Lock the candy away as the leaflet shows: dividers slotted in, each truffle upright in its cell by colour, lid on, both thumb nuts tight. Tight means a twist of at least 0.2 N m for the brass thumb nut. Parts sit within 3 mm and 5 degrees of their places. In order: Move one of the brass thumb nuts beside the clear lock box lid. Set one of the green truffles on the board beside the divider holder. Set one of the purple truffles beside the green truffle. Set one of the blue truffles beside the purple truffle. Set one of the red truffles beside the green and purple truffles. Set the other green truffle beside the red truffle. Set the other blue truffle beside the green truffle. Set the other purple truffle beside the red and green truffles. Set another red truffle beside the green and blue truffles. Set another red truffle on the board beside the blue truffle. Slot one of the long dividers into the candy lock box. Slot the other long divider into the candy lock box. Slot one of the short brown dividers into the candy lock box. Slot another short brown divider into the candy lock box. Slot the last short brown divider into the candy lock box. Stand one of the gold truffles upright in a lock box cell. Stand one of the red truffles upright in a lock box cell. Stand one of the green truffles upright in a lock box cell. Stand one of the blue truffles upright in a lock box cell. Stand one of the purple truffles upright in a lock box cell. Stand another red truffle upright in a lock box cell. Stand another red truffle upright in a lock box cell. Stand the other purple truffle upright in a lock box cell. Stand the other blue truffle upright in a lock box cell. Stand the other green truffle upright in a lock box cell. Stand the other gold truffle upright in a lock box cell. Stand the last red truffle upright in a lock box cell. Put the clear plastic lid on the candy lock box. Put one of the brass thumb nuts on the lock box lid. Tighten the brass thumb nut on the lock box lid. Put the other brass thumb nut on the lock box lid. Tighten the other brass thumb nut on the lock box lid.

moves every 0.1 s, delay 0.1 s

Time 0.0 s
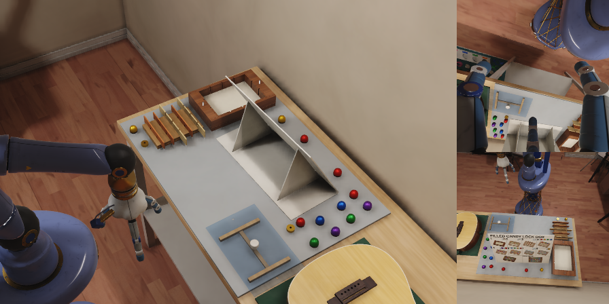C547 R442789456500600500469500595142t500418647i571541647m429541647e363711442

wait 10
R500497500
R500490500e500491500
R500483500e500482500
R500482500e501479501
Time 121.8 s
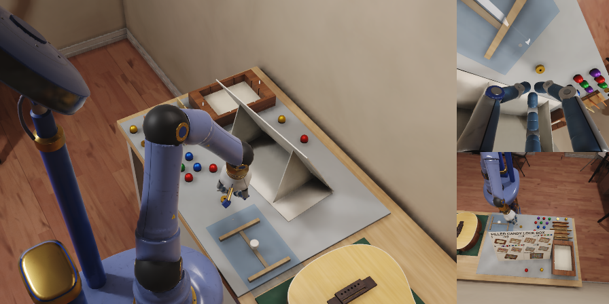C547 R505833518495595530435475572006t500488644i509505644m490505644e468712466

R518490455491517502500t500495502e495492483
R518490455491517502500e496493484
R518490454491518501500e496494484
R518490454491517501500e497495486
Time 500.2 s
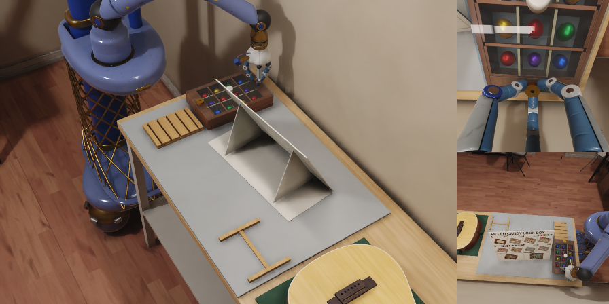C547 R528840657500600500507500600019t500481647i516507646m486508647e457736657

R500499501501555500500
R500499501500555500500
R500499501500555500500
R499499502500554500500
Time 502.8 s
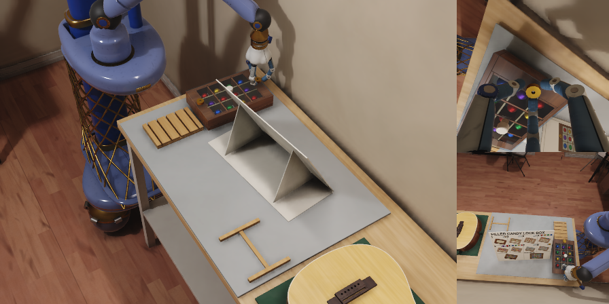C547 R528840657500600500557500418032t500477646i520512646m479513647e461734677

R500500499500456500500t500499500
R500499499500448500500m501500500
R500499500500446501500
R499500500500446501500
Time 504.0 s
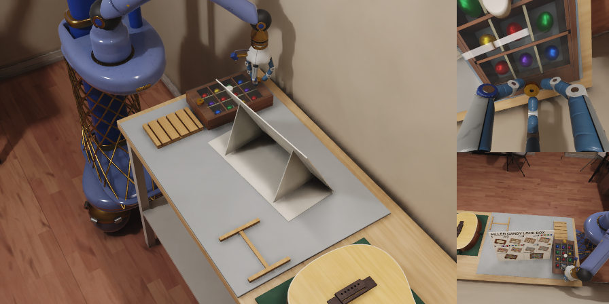C547 R528840657500600500511500599032t500476646i521512646m479512647e457735658

R499500499500445500500
R500500500500446500500
R500500500500446500500
R500500500500446500500
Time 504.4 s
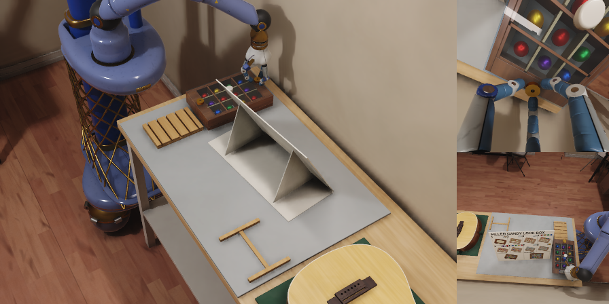C547 R528840657500600500433500574032t500476646i521512646m479512647e456738651

R500500500500449500500
R500499500500469500500
R500500500500490500500
R500500500
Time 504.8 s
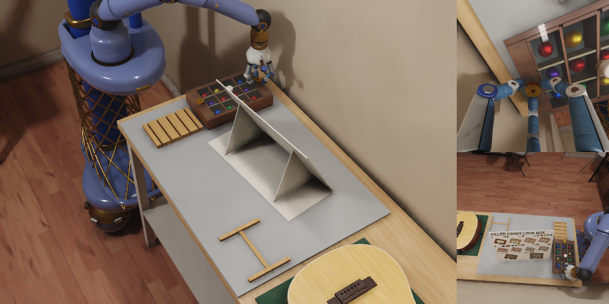C547 R528840657500600500406500534032t500476646i521512646m479512647e456739648

R500500500500500500500
hold
Rt500502500i498499500m502498500
R499500500t500504500i496498500m504497500
Rt500504500m504497500
Rt500504500i496498500m505497500
R500499500t500504500i496498500m505497500
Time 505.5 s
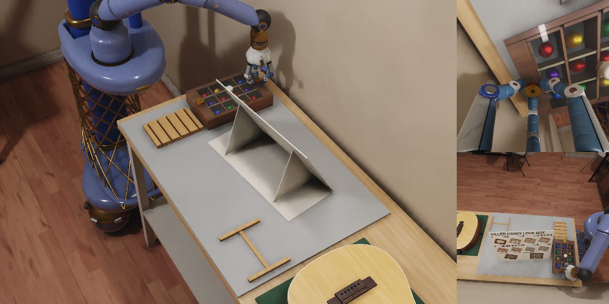C547 R528840657500600500406500534026t500479646i518510646m482510647e456739648

Rt500504500i501500500m505497500
Rt500502499i496498498m504498498
Rt500507497i490494495m510494494
Rt500508495i487492493m512493492
Rt500508496i488493494m511493493
R500499500500504500500m511494494
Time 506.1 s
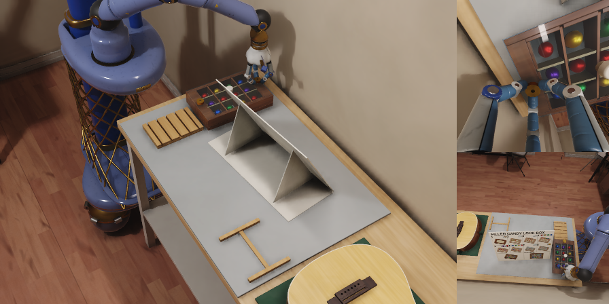C547 R528840657500600500406500534020t500482646i516510646m485509647e456739648

R500499500500523500500
R500499500500544500500
R500499500500553500500t500508496i488494494m511492494
R500499500500554499500t500510496i486493493m512491493
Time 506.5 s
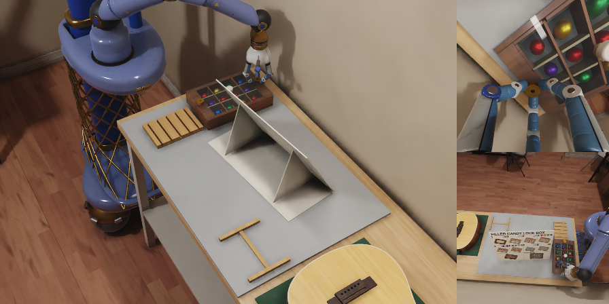C547 R528840657500600500430500572020t500482646i516509646m486509646e456738652

R499499500500554499500t500511495i485492492m513490492
R499499500500554500500t500512495i484492492m514490492
R500499500500555500500m514490491
R500499500500555500500
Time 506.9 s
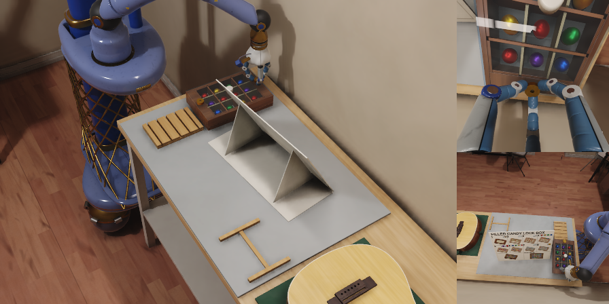C547 R528840657500600500496500600020t500481646i516509646m486509646e457736656

R499499501500555500500e503496518
R499499501500555500500
R499499501500554500500
R499499501500554500500
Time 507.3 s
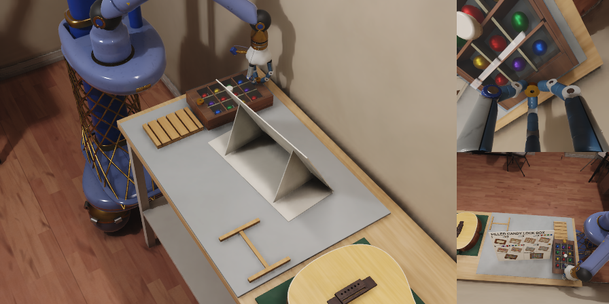C547 R528840657500600500579500561019t500482646i515509646m485508646e458734665

R499499501500554500500
R499499501500554500500
R499499501500554500500i487491493m516490491
R499499502500554499500
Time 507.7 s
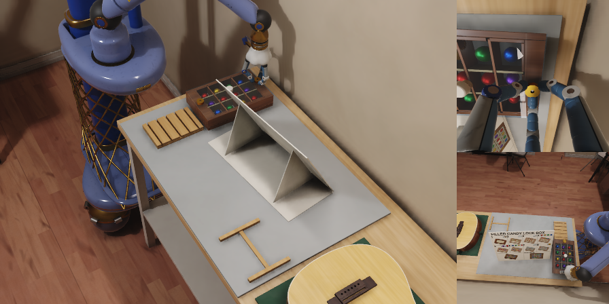C547 R528840657500600500599500483019t500482646i515510646m485509646e460734671

R499499502500555499500
R499499502501551500500
R500499502501531500500
R500499502500510500500
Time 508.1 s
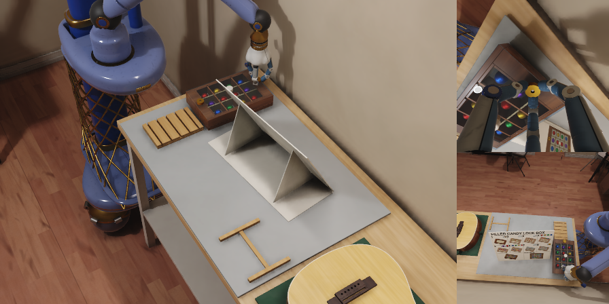C547 R528840657500600500559500419019t500482646i515509646m485509646e460734676

hold
hold
R500500500500500500500
hold
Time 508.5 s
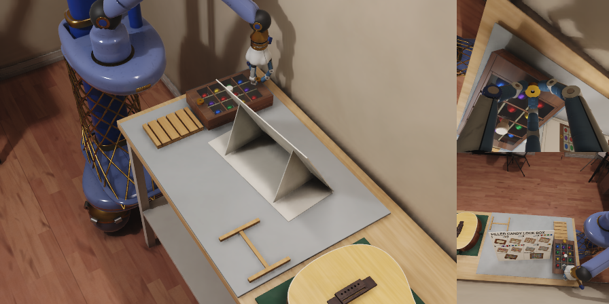C547 R528840657500600500555500417019t500482646i515509646m485509646e461735676

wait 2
R500500500500500500500
hold
Ri486491492m514489491
hold
Rt500511495
Rt500505498i493496497m507495497
Rt500500499i500500501m500501500
Rt500499500i501501500m499501500
Rt500499500i501501500m499501500
Rt500498500i502501499m498501499
Rt500497500i503502500m497501500
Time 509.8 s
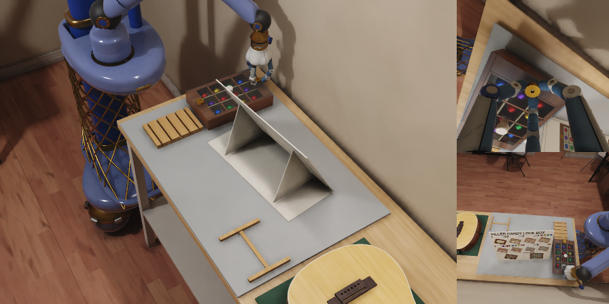C547 R528840657500600500555500417024t500480646i517510646m484510647e461735676

Rt500497500m497502500
Rm497502500
Rm497502500
Rm498501500
R500499501500485500500
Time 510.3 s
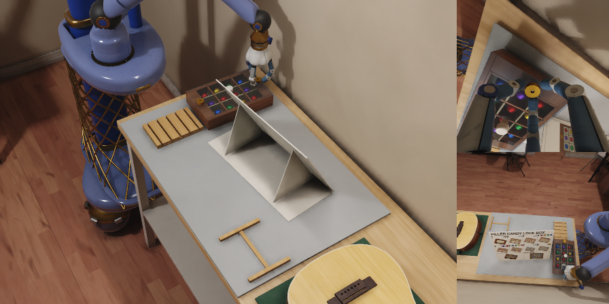C547 R528840657500600500555500417030t500477646i520512646m480512646e461735676

R500499501500462500500
R499499501500449500500
R499499500500446500500i501500500
R500499500500445500500
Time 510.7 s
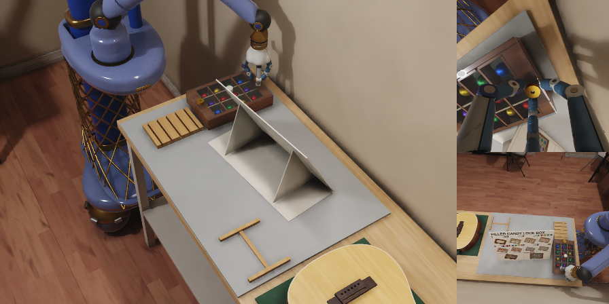C547 R528840657500600500592500461031t500477646i520512646m480512646e460734672

R500500500500445500500t500499500
R500500500500446500500
R500500500500446501500
R500500499500446501500
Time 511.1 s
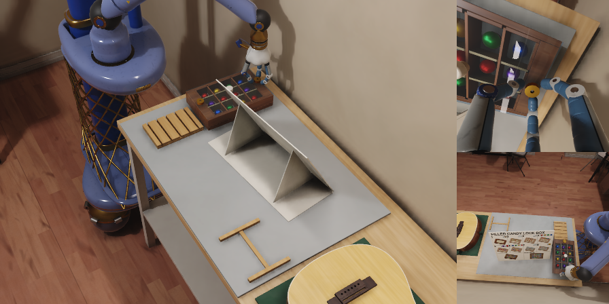C547 R528840657500600500590500543032t500476646i520512647m480512646e458734666

R500500499500446500500
R500499500500446500500
R500499500500446500500
R500500500500446500500
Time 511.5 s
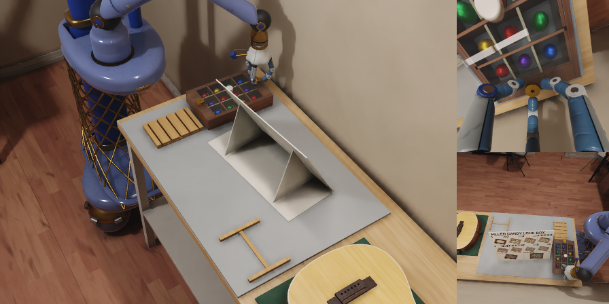C547 R528840657500600500529500596032t500476646i520512647m480512646e457735659

R499501500500446500500
R499500500500445500500
R500500500500446500500
R500500500500446500500
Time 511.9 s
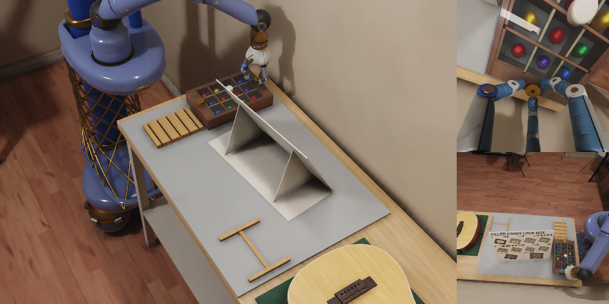C547 R528840657500600500448500585032t500476646i520512647m480512646e456737652

R500500500500446500500
R499500499499461500500
R500500500500483500500
hold
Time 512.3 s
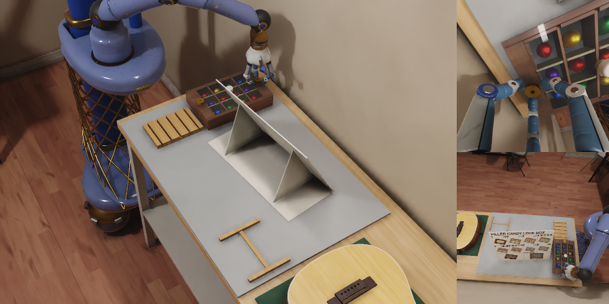C547 R528840657500600500406500535032t500476646i520512647m480512646e455740647

R500499500500500500500
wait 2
R500500501t500503500i497498500m502499500
R500500502t500504500i496498500m503498500
Rt500504500i496498500
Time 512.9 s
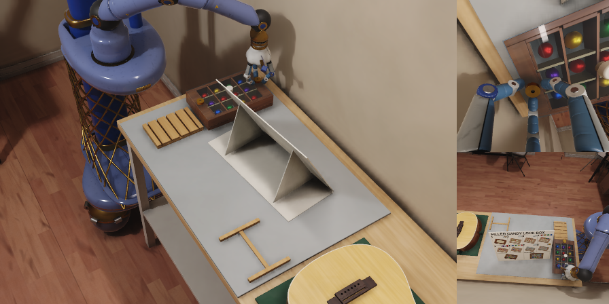C547 R528840657500600500406500534031t500476646i520512647m480512646e455740647

R499500500500504500500t500504500i496497500m504498500
R499500500500523500500t500504500i500499500m504498500
R500500500500544500500t500499500m504498500e502493514
R500500500500553500500t500499500i500501500m504497500
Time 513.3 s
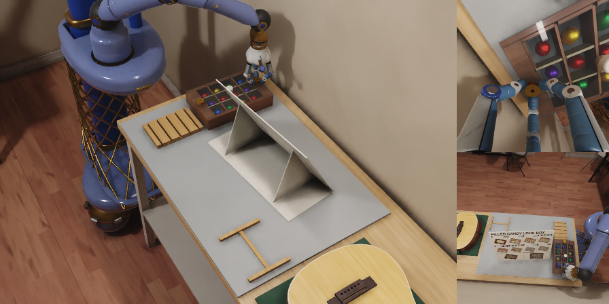C547 R528840658500600500412500548023t500480647i517509647m484510646e456739648

R499499500500554499500t500503499i496499499m502498499
R500499500500555499500t500510496i490495495m506496496
R500500500500555500500t500514495i484491492m513492492
R500500500500554500500t500515493i484491491m515489490
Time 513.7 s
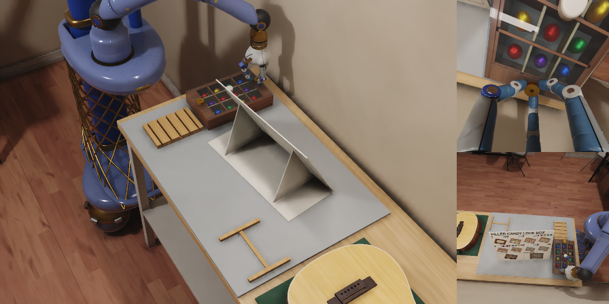C547 R528840658500600500476500597021t500480647i516509646m486510647e457736654

R500499501500554500500t500514494m514489491
R499499501500555500500
R499499501500554500500
R499499501500554500500i487491493
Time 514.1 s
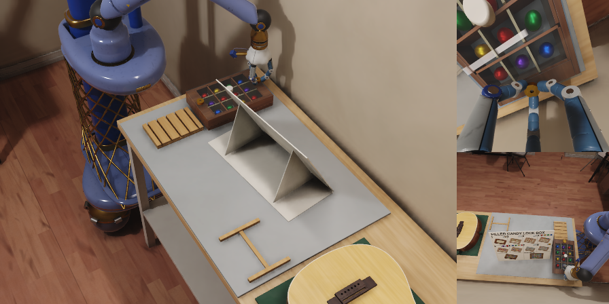C547 R528840658500600500564500577019t500481646i513509645m486510646e458735662

R499499501500554499500
R499499501500555499500
R499499501501555500500
R499499501501554500500e503500517
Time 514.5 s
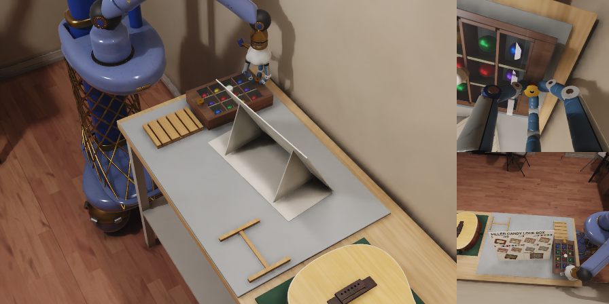C547 R528840657500600500599500514019t500482646i514509646m486510646e459734667

R499499502500554500500
R499499502500554500500i486491492m514487491
R499499502500550500500
R499499501500531500500
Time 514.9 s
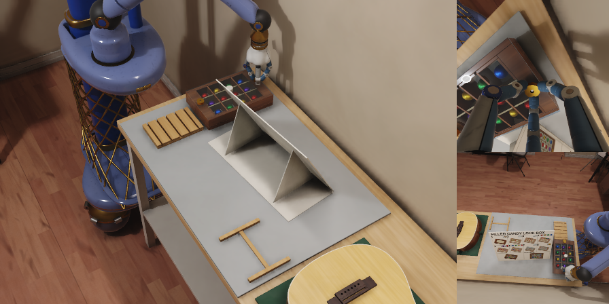C547 R528840657500600500577500436019t500482646i514509646m486510646e460734674

R499499501500511500500
hold
hold
Rt500510496i490492494m511490494
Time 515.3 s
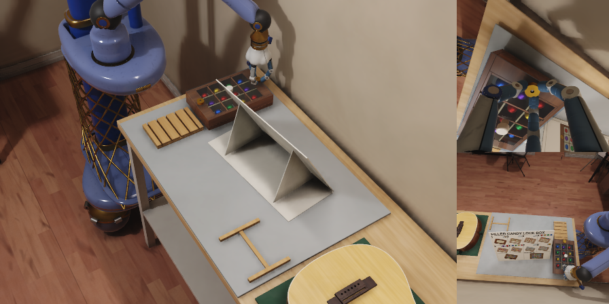C547 R528840657500600500555500417020t500482647i514510646m486510646e460734676

Rt500503499i496497498m504497498
Rt500499500i501500500m499500500
Rt500499500i501501500m499500500
Rt500498500i501501500m499500500
Rt500497500i502501500m498500500
Rt500496499i503501499m497501499
Rt500497500m497501499
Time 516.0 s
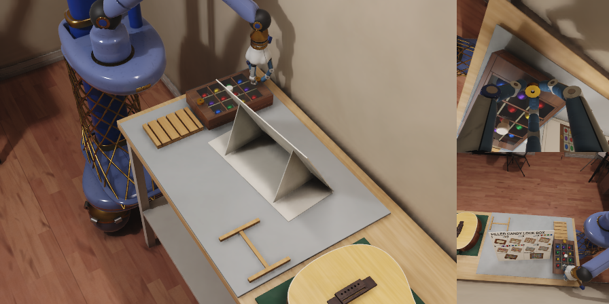C547 R528840658500600500556500417026t500478647i517512646m483512647e460734676

R500500500i502501500
Ri502500500m498500500
R500500500500496500500i502500501
R500500500500477500500
